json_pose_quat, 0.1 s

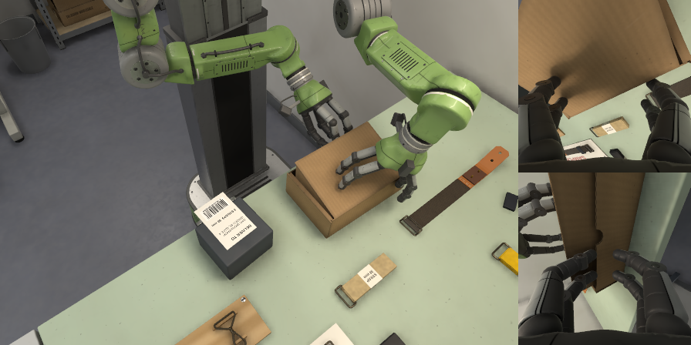R 358 22 73, 81 7 -59, -58 -5 -81, 22, tips 19 -18 146, 18 20 147, -18 20 147, -18 -20 147. L 507 -16 91, -18 -21 -96, 63 73 -27, 124, tips 19 68 147, 18 -71 145, -18 -68 147, -18 68 147. Base. Camera 741 -480 785, -47 34 -81, 60 80 -1
{"right": {"position": [0.358, 0.022, 0.073], "rotation": [0.334, -0.655, 0.603, -0.308], "gripper": 0.022, "thumb": [0.019, -0.018, 0.146], "index": [0.018, 0.020, 0.147], "middle": [-0.018, 0.020, 0.147], "ring": [-0.018, -0.020, 0.147]}, "left": {"position": [0.507, -0.016, 0.091], "rotation": [0.049, -0.344, -0.929, 0.129], "gripper": 0.124, "thumb": [0.019, 0.068, 0.147], "index": [0.018, -0.071, 0.145], "middle": [-0.018, -0.068, 0.147], "ring": [-0.018, 0.068, 0.147]}, "base": [0.000, 0.000, 0.000]}

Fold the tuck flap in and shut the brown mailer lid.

{"right": {"position": [0.359, 0.023, 0.074], "rotation": [0.334, -0.656, 0.603, -0.306], "gripper": 0.028, "thumb": [0.019, -0.023, 0.147]}, "left": {"position": [0.505, -0.015, 0.079], "rotation": [0.031, -0.359, -0.930, 0.076], "gripper": 0.108, "index": [0.018, -0.062, 0.148]}}
